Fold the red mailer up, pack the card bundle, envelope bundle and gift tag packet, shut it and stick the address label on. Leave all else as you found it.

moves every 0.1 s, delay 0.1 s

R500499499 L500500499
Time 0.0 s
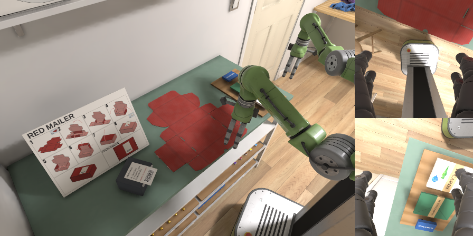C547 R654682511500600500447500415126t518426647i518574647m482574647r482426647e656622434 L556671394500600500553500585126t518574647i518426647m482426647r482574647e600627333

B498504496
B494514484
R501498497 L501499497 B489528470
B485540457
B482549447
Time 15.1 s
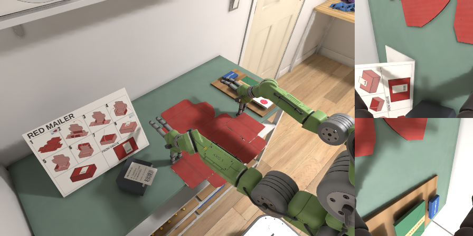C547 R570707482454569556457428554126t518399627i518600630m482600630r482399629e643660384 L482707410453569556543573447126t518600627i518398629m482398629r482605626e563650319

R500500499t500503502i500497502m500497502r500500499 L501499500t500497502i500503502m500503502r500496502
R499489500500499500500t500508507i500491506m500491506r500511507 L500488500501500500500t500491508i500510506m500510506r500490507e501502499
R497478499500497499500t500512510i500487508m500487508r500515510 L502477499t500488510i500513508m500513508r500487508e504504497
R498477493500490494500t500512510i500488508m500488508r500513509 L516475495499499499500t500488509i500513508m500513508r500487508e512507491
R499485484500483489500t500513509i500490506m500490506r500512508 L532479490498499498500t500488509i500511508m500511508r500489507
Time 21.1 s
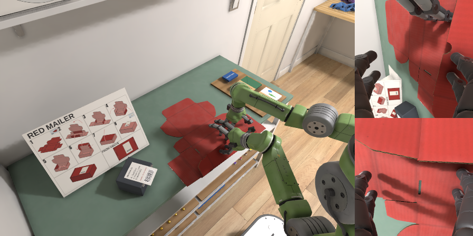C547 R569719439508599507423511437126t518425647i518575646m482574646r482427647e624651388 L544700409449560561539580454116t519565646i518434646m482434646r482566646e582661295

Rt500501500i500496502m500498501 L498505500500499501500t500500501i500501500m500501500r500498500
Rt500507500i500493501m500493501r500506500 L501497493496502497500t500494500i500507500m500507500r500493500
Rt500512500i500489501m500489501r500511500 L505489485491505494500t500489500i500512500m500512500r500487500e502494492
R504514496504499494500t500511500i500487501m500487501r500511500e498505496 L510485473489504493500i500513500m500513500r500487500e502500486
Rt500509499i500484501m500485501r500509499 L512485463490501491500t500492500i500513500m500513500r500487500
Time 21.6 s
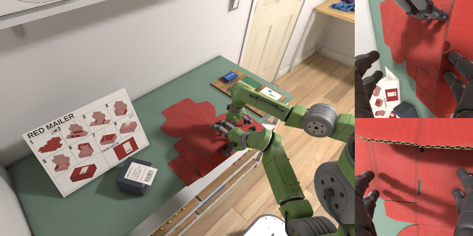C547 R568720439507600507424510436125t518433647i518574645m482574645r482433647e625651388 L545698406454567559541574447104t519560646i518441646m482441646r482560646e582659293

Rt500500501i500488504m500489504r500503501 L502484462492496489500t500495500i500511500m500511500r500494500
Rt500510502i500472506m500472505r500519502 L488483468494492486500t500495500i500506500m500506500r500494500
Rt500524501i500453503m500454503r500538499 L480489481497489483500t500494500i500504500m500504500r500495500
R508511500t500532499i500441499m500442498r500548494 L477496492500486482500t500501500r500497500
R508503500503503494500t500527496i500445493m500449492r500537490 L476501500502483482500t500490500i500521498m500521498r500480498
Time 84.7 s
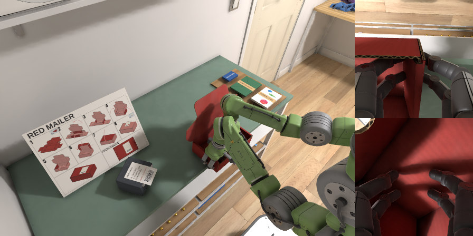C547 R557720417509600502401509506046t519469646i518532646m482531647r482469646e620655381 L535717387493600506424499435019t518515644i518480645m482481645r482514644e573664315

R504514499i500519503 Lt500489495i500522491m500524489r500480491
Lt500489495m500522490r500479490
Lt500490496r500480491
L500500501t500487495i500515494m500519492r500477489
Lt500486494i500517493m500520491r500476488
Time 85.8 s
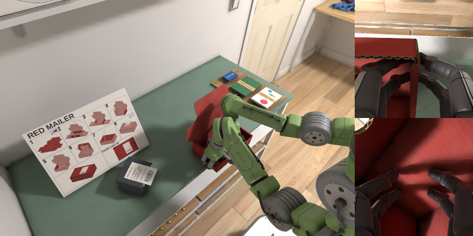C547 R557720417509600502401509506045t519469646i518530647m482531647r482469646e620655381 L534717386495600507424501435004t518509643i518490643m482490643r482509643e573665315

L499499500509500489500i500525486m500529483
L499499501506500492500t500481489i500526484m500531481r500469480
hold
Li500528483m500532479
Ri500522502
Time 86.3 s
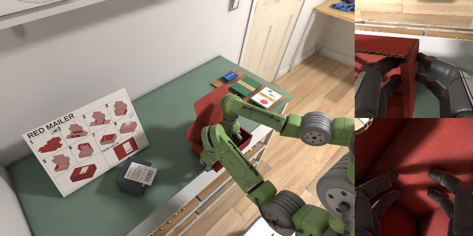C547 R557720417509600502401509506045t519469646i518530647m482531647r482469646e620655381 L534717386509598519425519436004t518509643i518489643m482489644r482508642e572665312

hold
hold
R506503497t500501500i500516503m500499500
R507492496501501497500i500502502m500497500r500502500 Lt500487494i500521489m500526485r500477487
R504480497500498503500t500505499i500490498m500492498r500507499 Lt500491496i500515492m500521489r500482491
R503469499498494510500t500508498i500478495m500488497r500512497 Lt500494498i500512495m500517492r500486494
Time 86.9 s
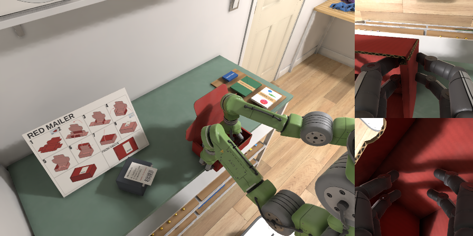C547 R558717417510599502401510506052t519470646i518538648m482529647r482470646e621655381 L534717387509598519425519436004t518509643i518489644m482489644r482508642e572665312

R501467499496491516500t500509498i500481495m500487497r500513497 Lt500496498i500509496m500514493r500489495
R497470500496489519500t500499501i500500501m500503501r500498501 Lt500497499i500507497m500512494r500491496
R492476499496488519500t500495502i500508503m500508503r500492503 L501500499499500502500t500498499i500506497m500511495r500492497
R487482496495487520500i500509502 L501500500498500503500t500498500i500505498m500510496r500493498
R483486494495487520500m500504501r500496501 L501500501497500503500t500499500i500504498m500509496
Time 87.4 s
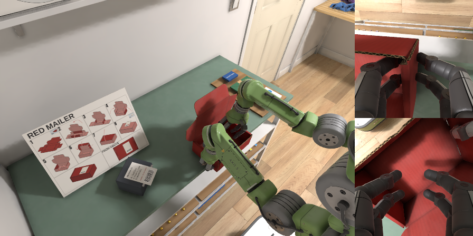C547 R555702416478597494403477488036t519473646i518526647m482525646r482474646e632655378 L534717386507598517425517436006t518510643i518488644m482488645r482509643e573665312

R482488492495488520500 L501500501497500504500i500503498m500508496r500493497
R482489491495488521500 L501500500496500504500
R481490491495488521500 L502500499496500504500i500502499m500507497r500494498
R481490492495488521500 L502500499497500504500t500499500
R480489491495488521500 L501500500497500504500
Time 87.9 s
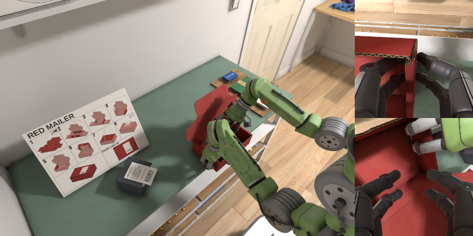C547 R543695411446581477424442470040t519472647i518528646m482528647r482472647e636660379 L534717386500599511424507435007t518510644i518488644m482488645r482509644e573664314

R477490489495488521500
R474493486495488519500
R469500480496492513500
R465506475498496507500
R471508477
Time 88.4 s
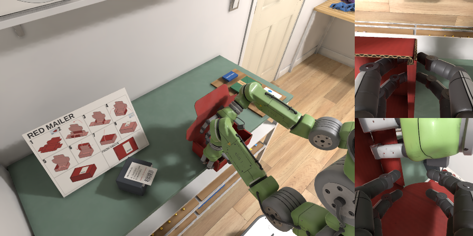C547 R528692403430559460452420464040t519472647i518528646m482528647r482472647e633663381 L534717387497600509424504435007t518511644i518488644m482488645r482510644e573664314

R480507482500500501500
R491504490
hold
R501499499
Lm500506497
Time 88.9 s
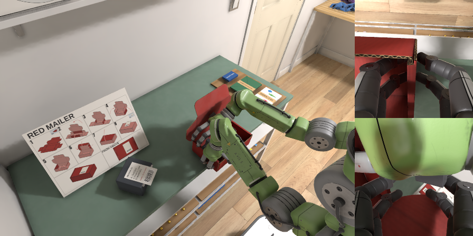C547 R520694397430558459454419463040t519472647i518528646m482528647r482472647e629663381 L534717387497600509424504435007t518510644i518488644m482488645r482509644e573664314

R500501499 Lt500496498i500506498m500510495r500490495
R499505502 Lt500488493i500519491m500523488r500478488
R498509504500501500500 Lt500480488i500529483m500533479r500469479
R499510503 Lr500469479
R500510501
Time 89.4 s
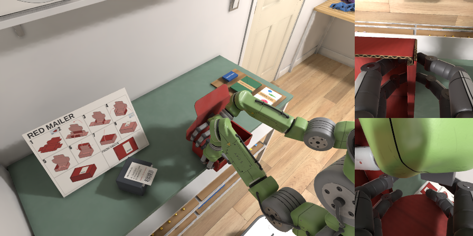C547 R519697399429558460454419464040t519472647i518528646m482528647r482472647e628663381 L534717387497600509424504435004t518509643i518489643m482489644r482508643e573664314

R501509500
R502511499
R501514498r500496501
R501516498t500493501
R501515498t500490502r500490502
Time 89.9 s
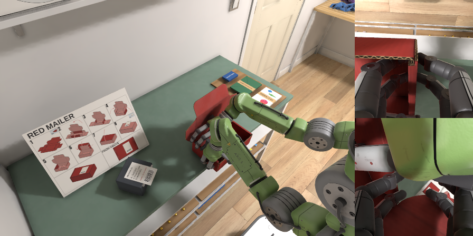C547 R519700399429558460454419464031t519481644i518528646m482528647r482480645e628664381 L534717386497600509424504435003t518509643i518489643m482490644r482508643e573664314

Rt500486504r500487503
Rt500483505r500484504
Rt500480505r500482504
Rt499479505r500480504
Rt499477504r500479504
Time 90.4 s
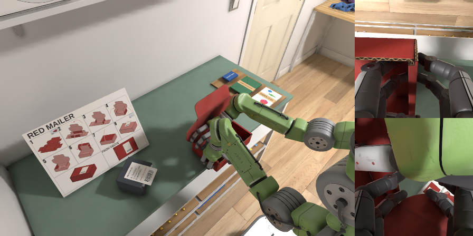C547 R519700399429558461454419464031t519481644i518528646m482528647r482481645e628664382 L534717387497600509424504435003t518509643i518489643m482490644r482508643e573664315

Rt499476504r500477504 Lt500484492i500524487m500529483r500472483
Rt499475504r500477503 Lt500489495i500518491m500523488r500479488
Rt499475504r500476503 Lt500493497i500513494m500518491r500483492
Rt499474504r500476503 Lt500495498i500510496m500515493r500486494
Rt499474503r500476502 Lt500497499i500507497m500513494r500489495
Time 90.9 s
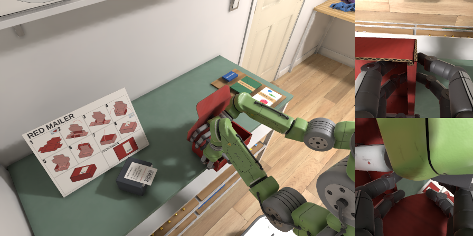C547 R519699399429558461454419464035t518477646i518528646m482528647r482476646e628664382 L534717387497600509424504435005t518509643i518489644m482489644r482509643e573664315

Rt499474503r500475502 Lt500497499i500506498m500511495r500490496
Rt499473502 Lt500498499i500504498m500510496r500491496
Rr500475501 Lt500498499m500509496
Rt500473502 Lt500499499i500503498m500508496r500492496
R501517498t500471502i500502501m500502500r500473501 Lt500497498i500506497m500511494r500489495
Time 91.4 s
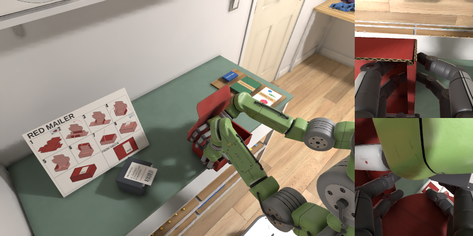C547 R519698399429558461454419464038t518474646i518528646m482528647r482474646e628664382 L534717387497600509424504435007t518510644i518488644m482488645r482509644e573664315

R501509499t499464500i500507500m500508500r500467499 L500501500t500490495i500516492m500521489r500480489
R503499499t499457497i500513500m500513500r500460497 L499502501t500487494i500520490m500524486r500477487
R510491504t499453493i500516500m500517500r500456493
R519487510t500455490i500518500m500518500r500457490 Lm500526486
R533488518t500458488i500518500m500519500r500460488 Lr500484491
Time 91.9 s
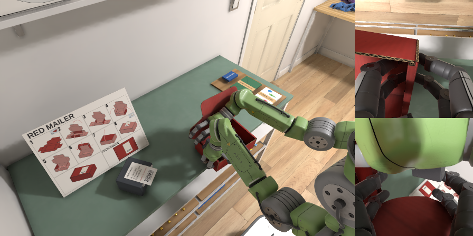C547 R520693399428557460455418464079t517447647i518542647m482542647r482444645e628663382 L535717387498600510423505436004t518509643i518489643m482483645r482503641e573664315

R545489525501499497500t501460486i500519500m500518500r500464487 Lt501487493i500520489
R543489527502498495500t501491499i500518499m500518499r500492499 Lm500527487r500482489
R542493527504497492500t501510508i500518499m500518499r500509508 Lm500524488r500479488
R542497526506497489500t500511508i500518496m500518496r500510508
R542498527507497488500t500500499i500518493m500517493r500501501
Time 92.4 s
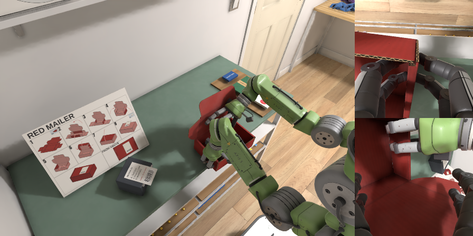C547 R542688413435565462448425460126t519416642i518572646m482572646r482415640e636661383 L534717387497600509424504435004t518509643i518489643m482486645r482505641e573664315

R542499527507497487500t500490492i500517489m500517489r500492493
R542499528507497486500t500485488i500519488m500519488r500485490
R542499528508497486500t500486489i500517489m500517489r500484490 L499501500
R542499527508497487500r500489493 L497501502
R543500527507497487500 L495501504
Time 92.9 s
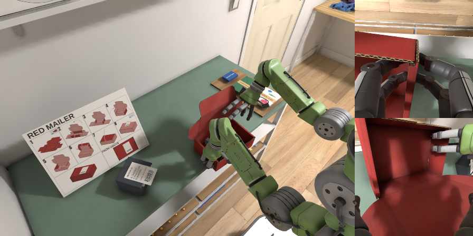C547 R565688428454583469435444448126t518402630i518598632m482598632r482401631e639656387 L534717387497600509424504435004t518509643i518489643m482486645r482505641e573664315

R543501526508497486500 L494501505
R543502524509497486500m500501499 L494501506
R543503521509498486500 L494501506
R539504516508499488500e507493496 L494501505e497500505
R533505511507500490500e507495494 L494501505e495503507
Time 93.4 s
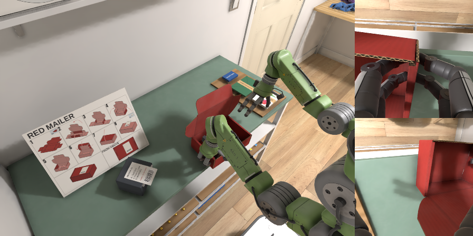C547 R589690441476595480427469439126t518399628i518601630m482601629r482399629e642651389 L531717391497600509424504435004t518509643i518489643m482486645r482505641e571664318

R530505508507500491500 L494501505
R530506508507500492500 L494501505
R536508510507500492500e509505492 L494501506
R543512512507500491500e511506490 L494501506
R546513513507500492500e511511492 L494501505t500488494m500524489r500479487e497499505
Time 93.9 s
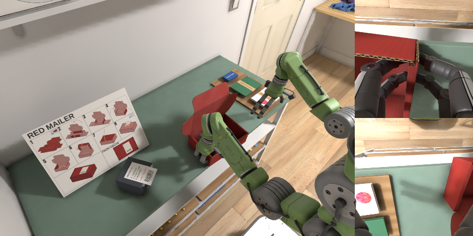C547 R608694446491599492424488436126t518399628i518601630m482601629r482399629e646651385 L527717394497600509424504435004t518509643i518489643m482486645r482505641e568664322

R546514513506500493500 L494501505
R546514513504500495500 L494501506
R546515513502500496500 L494501506
R546517513 L495501505
R543516512501500499500 L495501504
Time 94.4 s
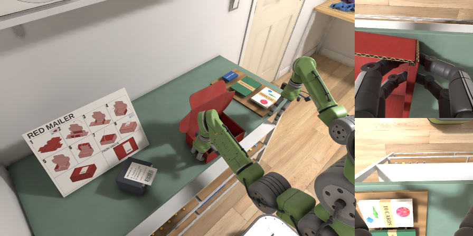C547 R633703454500600499424499436126t518399628i518601630m482601629r482399629e652658382 L524717398497600509424504435004t518509643i518489643m482486645r482505641e565663326

R534513510 L496501503500500500500
R524509507 L497501502
R513504503 L498501500
L499501499500500500500
L499501499
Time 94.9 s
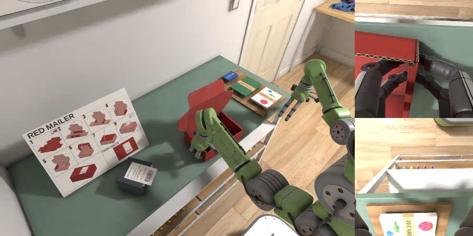C547 R647708458500600500424500436126t518399628i518601630m482601629r482399629e656662383 L523717399498600509424504436004t518509643i518489643m482486645r482505641e564662328

hold
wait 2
R499499499
hold
R499500499
hold
